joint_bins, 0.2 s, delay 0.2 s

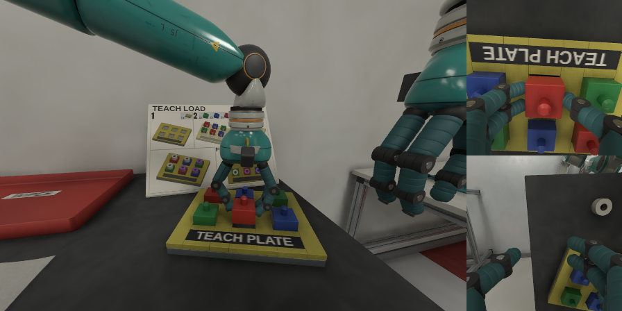R joints 110 73 -96 122 -76 73 138, 382 -196 147, 1 2 -100, -32 95 2, 55, tips 0 -37 146, 12 35 146, -12 35 146. L joints 105 33 -96 85 -78 71 160, 471 11 63, 0 0 -100, 0 100 0, 38, tips 0 28 145, 12 -27 146, -12 -27 146. Torso joints 481. Base. Head 5 15. Camera 201 8 234, 96 8 -26, 9 -100 0

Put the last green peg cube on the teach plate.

128 128 128 128 128 128 128 110 128 128 128 128 128 128 128 128 128 127 128 128 128 128 128 127 47 128 128 128 128 128 128 128 128 128 128 128 128 128 128 128
